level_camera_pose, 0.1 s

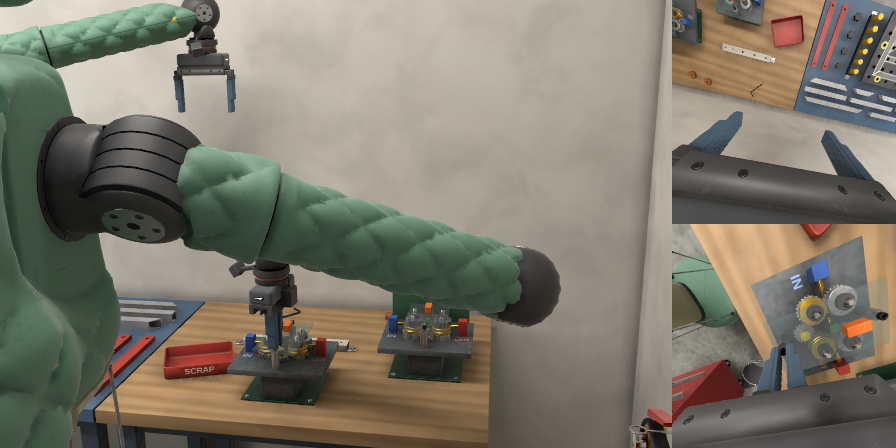R -133 587 1350, 0 100 0, 34 0 94, 8. L -304 179 1759, 0 100 0, -98 0 19, 110. Base. Camera 718, -1 26 97, 100 3 0
R467647588500600500534500594008 L424545690500600500402500519110 B500500500

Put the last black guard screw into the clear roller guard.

R467647588500600500533500594023
